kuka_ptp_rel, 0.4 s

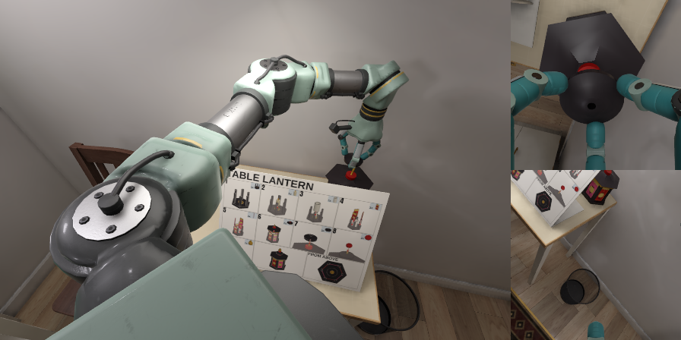R joints 16 61 17 128 -97 96 -142, 381 -262 417, 34 78 -52, 92 -39 2, 142, tips 0 -82 147, 71 41 147, -71 41 147. L joints 87 33 -93 62 -121 102 86, 623 286 220, 0 0 -100, 1 100 0, 48, tips 0 28 146, 29 -18 146, -28 -17 146. Torso joints 480. Base. Head 52 47. Camera 75 62 715, 41 54 -73, 79 -61 0

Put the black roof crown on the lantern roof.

R: PTP_REL {A1 -0.07, A2 0.00, A3 0.07, A4 -0.03, A5 0.02, A6 0.02, A7 -0.06}
L: PTP_REL {A1 -0.49, A2 -0.93, A3 0.06, A4 -0.91, A5 -0.03, A6 -0.47, A7 0.25}
L: GRIP(33.0)
